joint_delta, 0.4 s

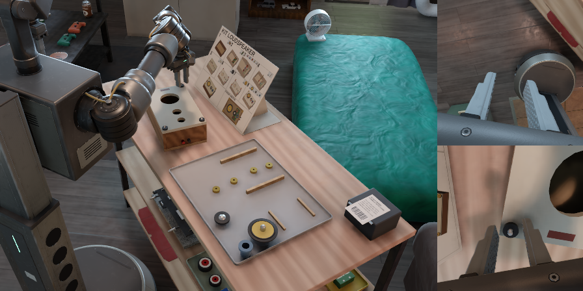R joints 102 -6 -125 45 -71 34 69, 661 -87 922, 0 0 -100, -96 28 0, 31. L joints 144 56 -131 125 -80 26 -30, 402 400 1052, 0 0 -100, -3 -100 0, 36. Torso joints 694. Base. Camera -653 -958 1892, 68 36 -64, 48 -88 1

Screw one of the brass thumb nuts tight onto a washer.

R574700510837569401338508 L500502499499500499498500 B500500500
